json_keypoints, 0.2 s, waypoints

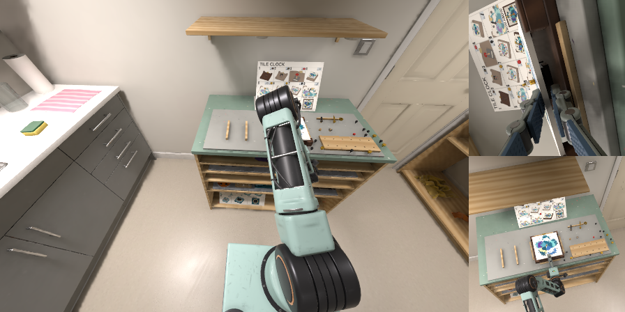R 638 -129 906, 98 1 -19, -19 0 -98, 15. Base. Camera -3 140 1490, 65 4 -76, 6 -100 0
{"arm": {"points": [519.9, -130.2, 929.2, 641.0, -129.5, 923.3, 634.4, -129.4, 889.3]}, "base": [0.0, 0.0, 0.000]}

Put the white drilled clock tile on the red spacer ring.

{"arm": {"points": [506.5, -130.2, 934.3, 628.0, -129.5, 925.1, 617.3, -129.4, 883.6]}, "base": [-0.1, 0.0, 0.000]}
